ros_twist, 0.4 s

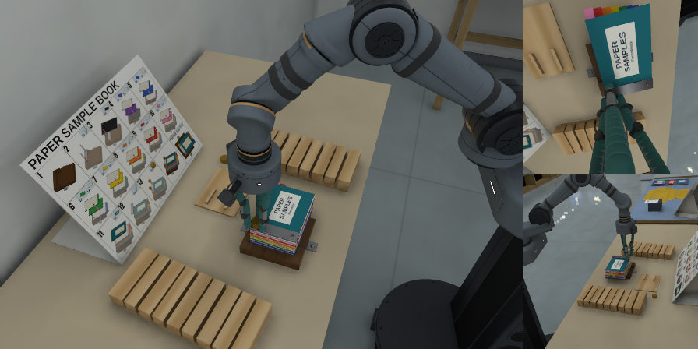R 605 131 93, -1 -1 -100, -96 -28 1, 23. Base. Camera 514 709 832, 9 -69 -72, -99 -13 0

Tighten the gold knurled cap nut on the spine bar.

twist: {linear: {x: -0.001, y: 0.002, z: 0.000}, angular: {x: 0.02, y: -0.04, z: -2.03}}
gripper: {position: 0.014}
cmd_vel: {linear: {x: 0.000, y: 0.000}, angular: {z: 0.000}}
